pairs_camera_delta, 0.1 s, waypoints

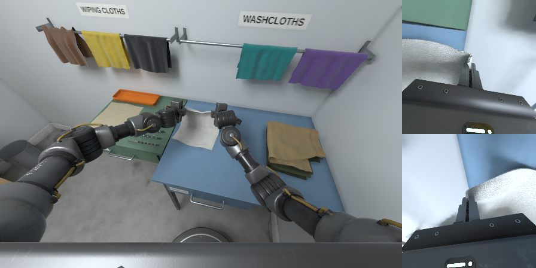R 88 -122 794, -6 -31 95, -9 95 30, 3. L -103 -153 821, 21 -40 89, 12 -89 -43, 3. Base. Head 0 50. Camera 1485, 0 -64 -77

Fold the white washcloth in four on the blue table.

R: position x=-1 y=+6 z=+3 grip=+1 | L: position x=-1 y=+5 z=+3 rotation rx=-2.3 ry=+0.1 rz=+0.5 grip=-3 | base forward=+0 left=+0 turn_left=-0.1 | head pan=+0.5 tilt=-0.4
